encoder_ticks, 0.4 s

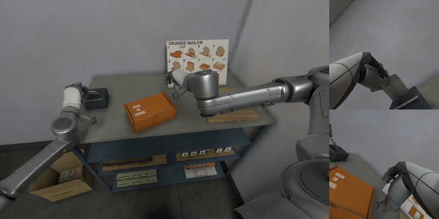R joints 58 76 -71 137 12 -67 91, 617 -227 1032, 43 4 -90, 90 7 43, 64, tips 12 11 134, 25 91 135, 7 91 135, -11 91 131. L joints 35 39 -45 92 -53 -37 102, 780 163 998, 87 -13 -47, -46 7 -88, 0, tips 18 -44 134, 25 -56 135, 7 -59 134, -11 -54 131. Torso joints 700. Base. Head -19 43. Camera 134 -27 1403, 68 -23 -69, -32 -95 0
2708,2910,1236,3609,2183,1284,3086,64,12,11,134,25,91,135,7,91,135,-11,91,131,2446,2493,1536,3092,1444,1630,3208,0,18,-44,134,25,-56,135,7,-59,134,-11,-54,131,700,0,0,2048,1833,2543

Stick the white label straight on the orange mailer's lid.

2708,2909,1236,3608,2183,1284,3086,63,12,11,134,25,91,135,7,91,135,-11,92,131,2448,2500,1535,3109,1462,1621,3192,0,17,-49,132,24,-53,134,7,-57,134,-11,-54,131,700,0,0,2048,1834,2543
